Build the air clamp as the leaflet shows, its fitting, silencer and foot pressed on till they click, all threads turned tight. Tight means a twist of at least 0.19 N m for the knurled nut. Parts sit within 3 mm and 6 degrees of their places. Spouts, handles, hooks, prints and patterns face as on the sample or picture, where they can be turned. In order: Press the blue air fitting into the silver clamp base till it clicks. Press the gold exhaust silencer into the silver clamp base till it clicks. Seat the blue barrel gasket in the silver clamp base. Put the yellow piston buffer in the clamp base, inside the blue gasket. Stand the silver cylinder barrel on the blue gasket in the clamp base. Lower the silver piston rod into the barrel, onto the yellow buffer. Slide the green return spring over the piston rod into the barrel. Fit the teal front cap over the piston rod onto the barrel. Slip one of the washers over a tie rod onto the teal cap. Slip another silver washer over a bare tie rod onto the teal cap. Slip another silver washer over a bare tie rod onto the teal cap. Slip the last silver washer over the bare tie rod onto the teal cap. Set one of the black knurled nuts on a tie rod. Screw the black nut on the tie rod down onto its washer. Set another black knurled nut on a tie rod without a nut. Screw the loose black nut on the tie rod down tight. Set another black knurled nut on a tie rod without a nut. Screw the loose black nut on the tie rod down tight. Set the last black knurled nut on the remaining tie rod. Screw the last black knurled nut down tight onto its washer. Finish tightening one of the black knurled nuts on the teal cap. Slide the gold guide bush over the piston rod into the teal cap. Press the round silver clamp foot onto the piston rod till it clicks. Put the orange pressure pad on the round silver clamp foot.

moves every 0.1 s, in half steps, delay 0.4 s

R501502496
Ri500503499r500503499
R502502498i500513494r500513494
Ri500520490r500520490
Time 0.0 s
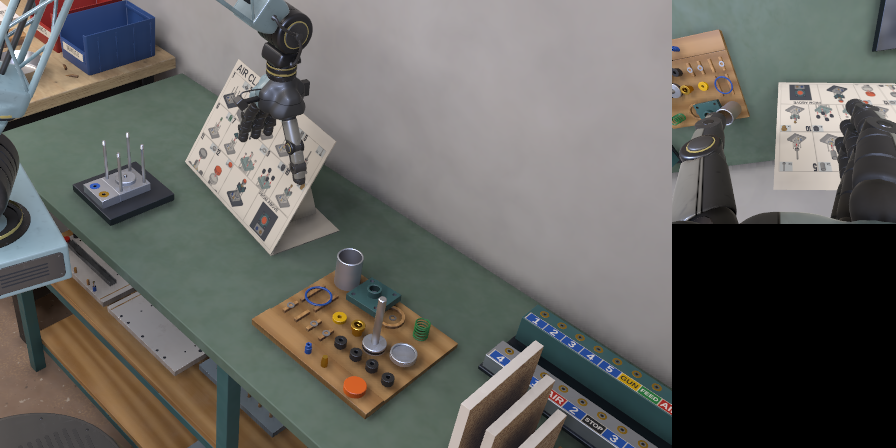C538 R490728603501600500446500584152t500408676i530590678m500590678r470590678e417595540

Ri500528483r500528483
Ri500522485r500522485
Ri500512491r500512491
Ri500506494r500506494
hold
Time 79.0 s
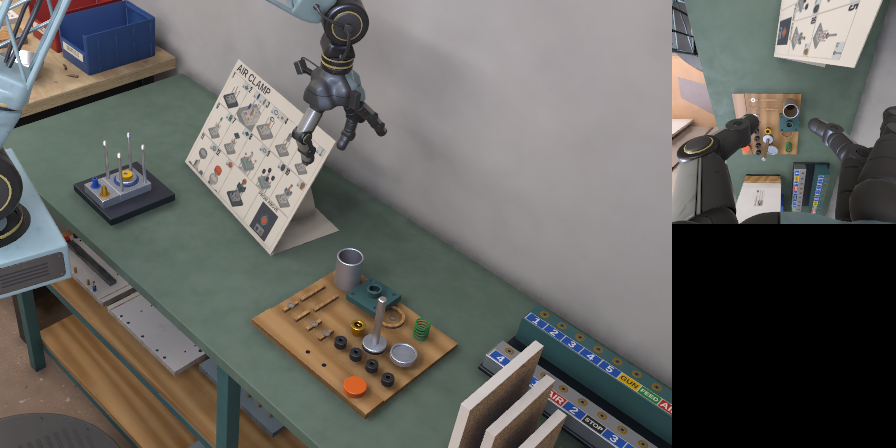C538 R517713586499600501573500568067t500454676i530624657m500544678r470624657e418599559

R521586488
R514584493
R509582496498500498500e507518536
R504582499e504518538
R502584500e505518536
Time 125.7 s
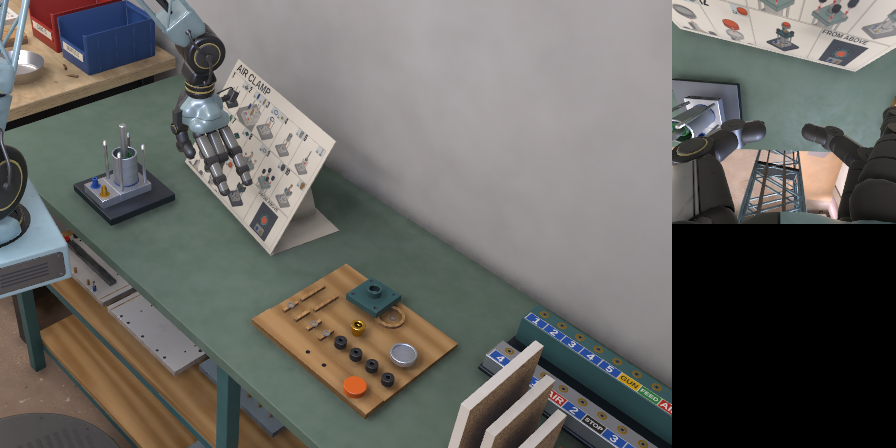C538 R451750617500600500570500429043t500466658i530624657m500532660r470625657e390594573

R604530442
R606530442
R606530442498498498500
R604528442
R604528442500498498500
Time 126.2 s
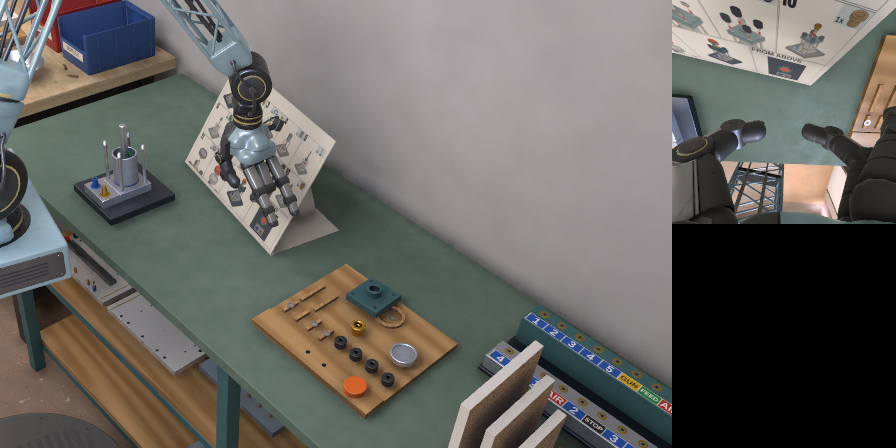C538 R477757603500600501572501430043t500466658i530624657m500532660r470625657e408601577

R604530442
R604530442
R604530442500498500500
R604530442
R603530444500498498500
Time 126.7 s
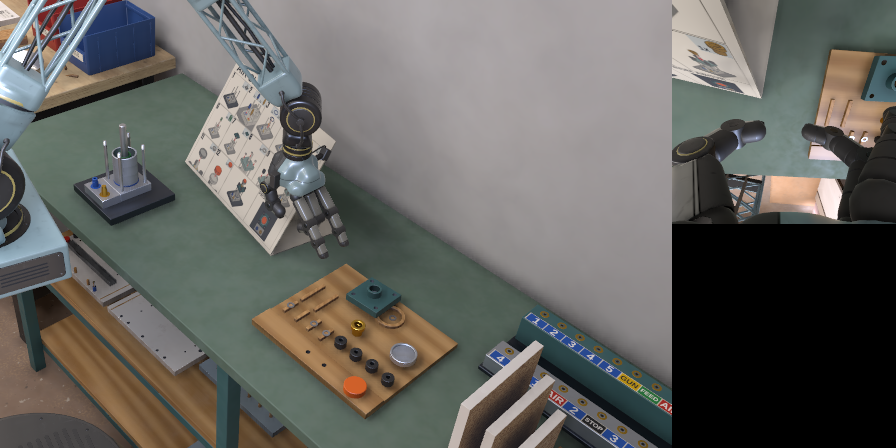C538 R503763588500600500573500431043t500466658i530624657m500532660r470625657e428611576

R601530445
R592526450
R579526455
R560522467500498498500
R539520479
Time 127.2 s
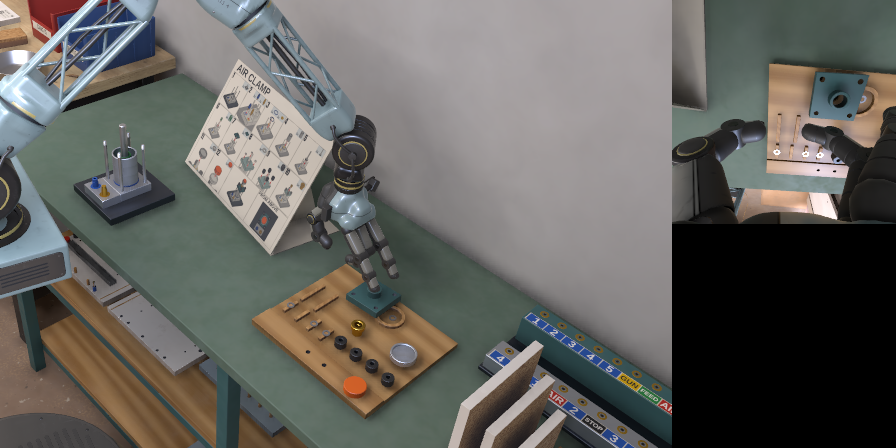C538 R529770573499600500574501433043t500466658i530624657m500532660r470625657e448624571

R521514488
R507510495
hold
hold
hold
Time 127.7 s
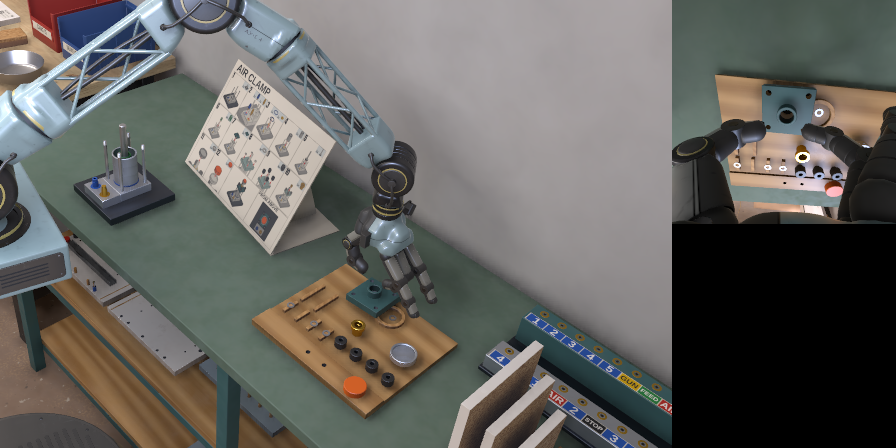C538 R547776564500600500575501433043t500466658i530624657m500532660r470625657e461635566

hold
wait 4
R502514498
R502524500
R502534500
R502536500500502502500
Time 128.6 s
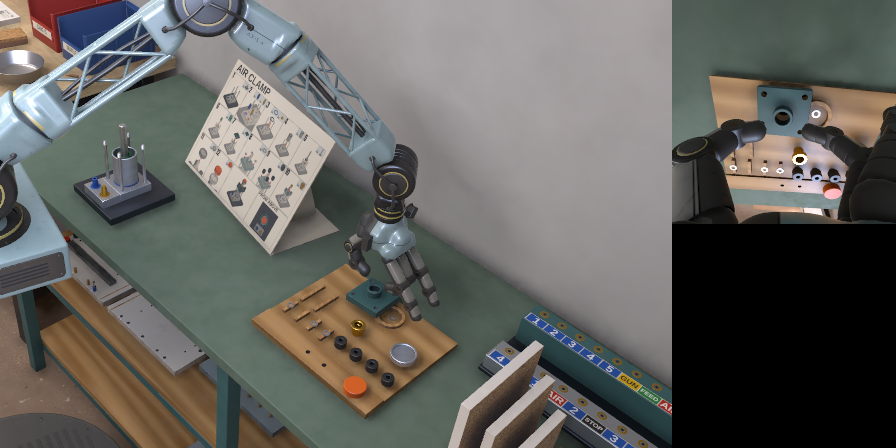C538 R548777563500600500575500433043t500466658i530624657m500532660r470625657e461636566

R502532498
R502524500
R502512498
hold
R502504498
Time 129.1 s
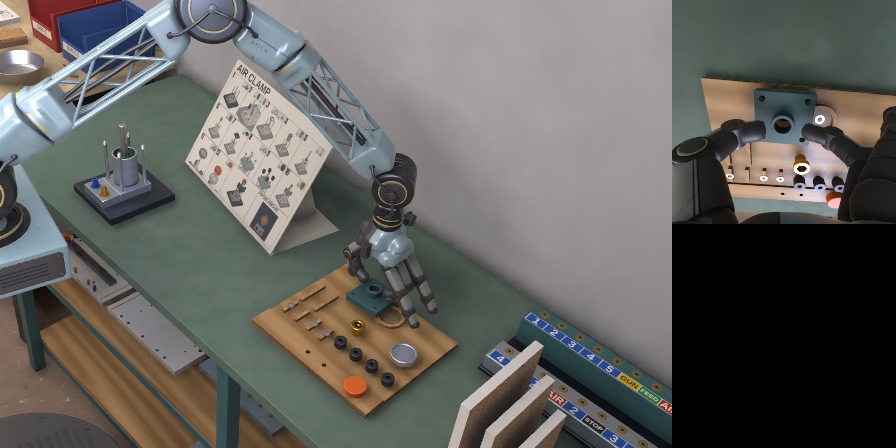C538 R548783563499600500574500433043t500466658i530624657m500532660r470625657e464639566

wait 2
R502504498t500505500m500496500
R502506498t500506500m500495500
Rm500495500
Rt500504500m500495500
Rt500498500m500495500
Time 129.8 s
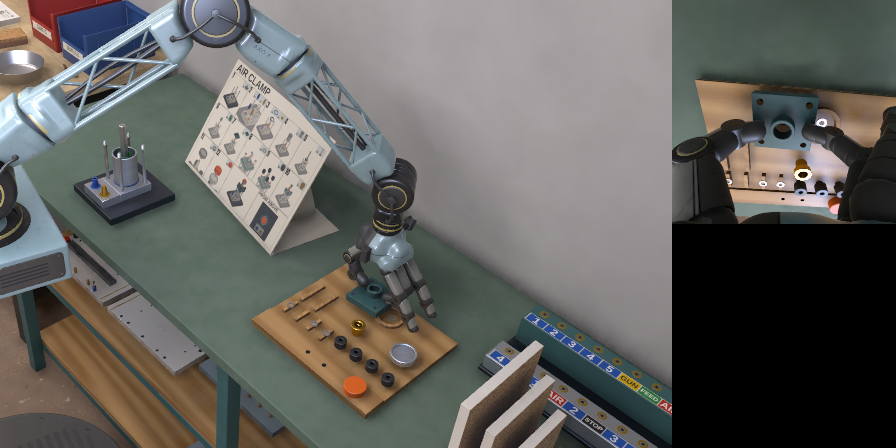C538 R548785564500600500574500433043t500466658i530624657m500532660r470625657e465641567

Rm500495500
Rm500495500
Rt500502499m500496498
R502504498t500509497i500495505m500488494r500495505
R502498498t500514494i500493506m500481489r500493506
